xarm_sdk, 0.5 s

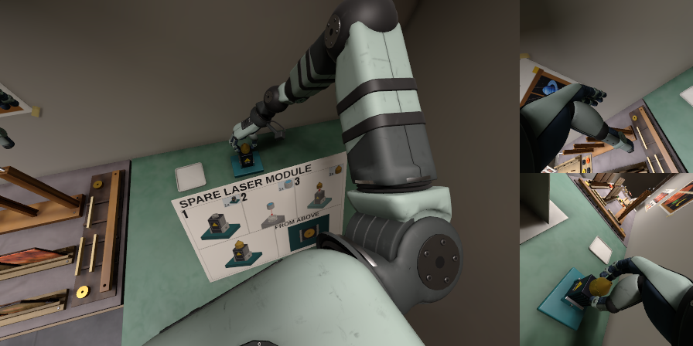R 508 -193 112, -1 1 -100, 34 94 0, 36, tips 13 15 105, 20 63 105, 5 64 105, -8 34 55. L 524 212 426, 0 0 -100, -100 0 0, 81, tips 13 10 103, 18 -89 104, 3 -89 105, -11 -90 102. Base. Head -29 60. Camera 113 -33 685, 43 -24 -87, -48 -88 0
right.set_servo_cartesian([508.2, -193.1, 112.4, 179.9, -0.6, 159.9])
right.set_gripper_position(378)
right.move_thumb(12.5, 15.0, 104.8)
right.move_index(20.3, 63.4, 105.4)
right.move_middle(5.1, 63.6, 105.4)
right.move_ring(-8.5, 33.7, 55.4)
left.set_servo_cartesian([524.3, 211.7, 425.9, 179.9, 0.0, -90.0])
left.set_gripper_position(850)
left.move_thumb(12.6, 10.3, 103.3)
left.move_index(17.7, -89.0, 104.3)
left.move_middle(3.4, -89.5, 105.3)
left.move_ring(-10.5, -90.1, 102.1)
base.move(0.0, 0.0, 0.0)
head.move(-28.6, 60.2)

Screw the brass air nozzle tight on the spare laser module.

right.set_servo_cartesian([509.7, -194.8, 111.4, 179.6, -0.4, 204.0])
right.set_gripper_position(384)
right.move_thumb(12.4, 15.2, 104.8)
right.move_middle(5.1, 63.3, 105.4)
right.move_ring(-8.4, 33.8, 54.7)
left.set_servo_cartesian([524.7, 212.4, 425.5, 179.9, 0.1, -90.0])
base.move(0.0, -0.1, 0.0)
